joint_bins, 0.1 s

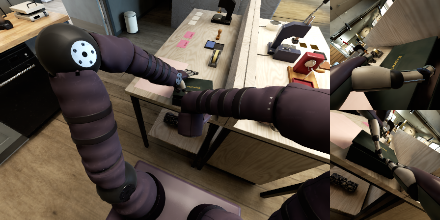R joints -49 23 -1 125 102 -50 -69, 420 44 908, 14 -2 -99, 98 -15 14, 32, tips 61 119 82, 27 159 110, 4 171 116, -18 161 111, -41 136 96. L joints -14 16 -8 123 -4 -7 -20, 610 170 923, 26 -9 -96, -89 36 -28, 114, tips 113 -11 97, 27 -159 110, 4 -161 126, -16 -146 124, -36 -127 106. Torso joints 452. Camera 40 31 1488, 55 24 -80, 40 -92 0

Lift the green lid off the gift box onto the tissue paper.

128 128 128 128 128 128 128 67 128 128 128 128 128 128 128 127 128 128 128 128 128 128 128 133 128 133 128 123 127 130 255 128 128 128 128 128 128 128 128 128 128 128 128 128 128 128 128
